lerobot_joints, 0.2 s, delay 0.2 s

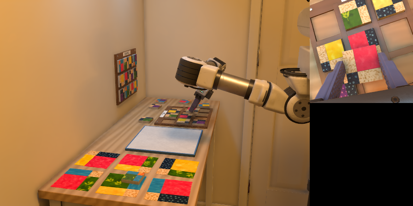R joints -4 105 92 112 103 88 -102, 624 -375 866, 46 -5 -89, -11 -99 1, 55. Torso joints 526. Base. Camera 445 1055 1283, 24 -93 -26, -97 -24 -1
{"j1.pos": -4.2, "j2.pos": 105.2, "j3.pos": 91.7, "j4.pos": 111.5, "j5.pos": 103.3, "j6.pos": 88.0, "j7.pos": -102.4, "grip.pos": 50, "t1.pos": 526.3, "forward.pos": 0.0, "left.pos": 0.0, "turn_left.pos": 0.0}

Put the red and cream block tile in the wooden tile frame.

{"j1.pos": 10.4, "j2.pos": 103.7, "j3.pos": 94.9, "j4.pos": 101.0, "j5.pos": 103.2, "j6.pos": 91.4, "j7.pos": -110.5, "grip.pos": 41, "t1.pos": 526.3, "forward.pos": -0.1, "left.pos": -0.1, "turn_left.pos": 0.0}
